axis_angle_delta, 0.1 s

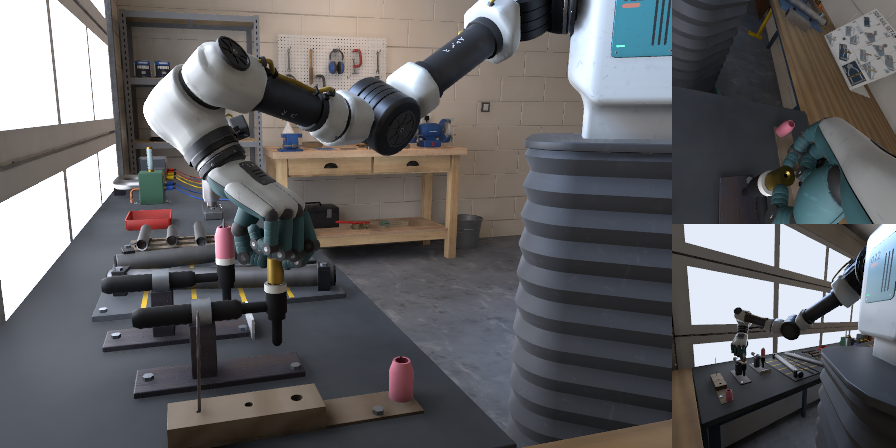R 474 -413 130, 0 0 -100, -9 100 0, 8, tips 18 30 107, 18 62 108, 6 44 74, -10 40 66, -21 39 59. Base. Camera 1029 -102 320, -90 -38 -20, -38 92 0

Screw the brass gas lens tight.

position: 0.0 0.0 0.0; rotation: 0.04 0.04 -1.00 1.5; gripper: 1.0; thumb: 0.0 -0.2 0.0; index: 0.0 -0.1 0.0; middle: 0.0 0.0 0.0; ring: 0.0 0.0 0.0; little: 0.0 0.1 0.0
base: 0.0 0.0 0.0
